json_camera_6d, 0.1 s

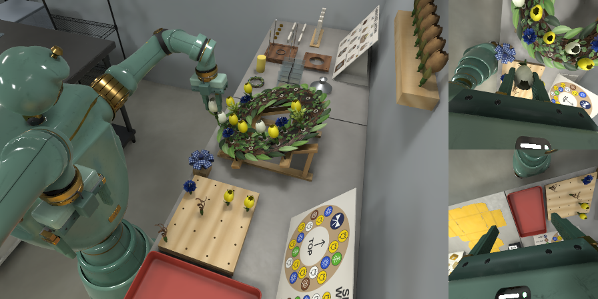R -266 148 594, 1 67 75, 35 -70 62, 110. L -36 -147 1033, 13 70 70, 93 15 -33, 33. Base. Camera 971, -1 -67 -75
{"right": {"position": [-0.266, 0.148, 0.594], "rotation": [-0.938, -0.251, 0.238, 0.346, -0.702, 0.622], "gripper": 0.110}, "left": {"position": [-0.036, -0.147, 1.033], "rotation": [0.337, -0.696, 0.635, 0.933, 0.153, -0.327], "gripper": 0.033}, "base": [0.000, 0.000, 0.000]}

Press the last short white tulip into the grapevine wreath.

{"right": {"position": [-0.266, 0.149, 0.594], "rotation": [-0.938, -0.251, 0.239, 0.346, -0.702, 0.623], "gripper": 0.110}, "left": {"position": [-0.017, -0.182, 1.060], "rotation": [0.337, -0.701, 0.628, 0.926, 0.128, -0.354], "gripper": 0.028}, "base": [0.000, 0.000, 0.000]}
